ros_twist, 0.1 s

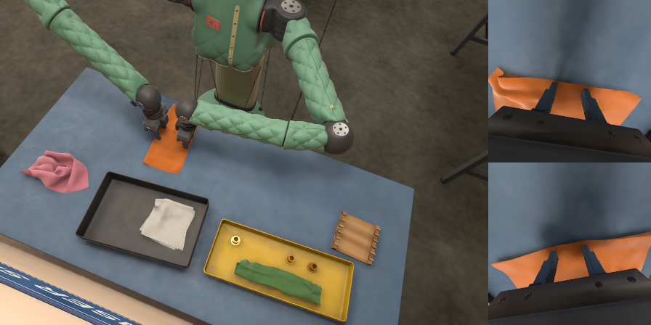R 612 -78 17, 0 7 -100, -100 -8 0, 46. L 607 39 18, 1 -7 -100, 100 6 0, 46. Base. Camera 1150 373 1089, -45 -8 -89, -35 93 9

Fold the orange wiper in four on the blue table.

right_twist: {linear: {x: -0.001, y: -0.002, z: -0.012}, angular: {x: 0.00, y: 0.00, z: 0.00}}
right_gripper: {position: 0.046}
left_twist: {linear: {x: -0.001, y: -0.001, z: -0.012}, angular: {x: 0.00, y: 0.00, z: 0.00}}
left_gripper: {position: 0.046}
cmd_vel: {linear: {x: 0.000, y: 0.000}, angular: {z: 0.00}}
